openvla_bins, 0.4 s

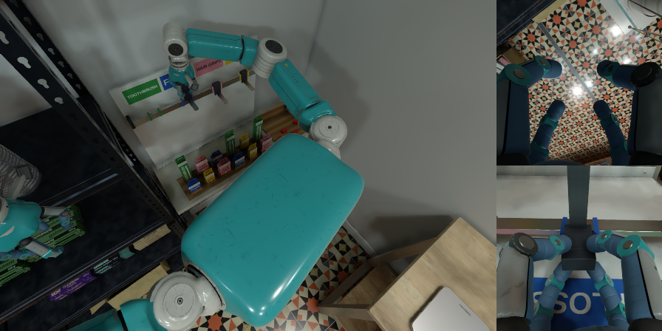R -235 -281 852, -12 35 93, -98 -21 -5, 25, tips 0 -19 121, 18 0 122, 0 19 122, -18 0 122. L -387 140 446, -2 51 86, 67 -63 39, 48, tips 0 31 123, 30 0 124, 0 -30 124, -30 0 124. Base. Camera 976, 1 -52 -86

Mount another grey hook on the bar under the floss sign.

127 129 133 128 127 128 19 128 128 128 128 128 128 128 128 128 128 128 128 128 128 128 128 128 128 97 128 128 128 128 128 128 128 128 128 128 128 128 128 128 128
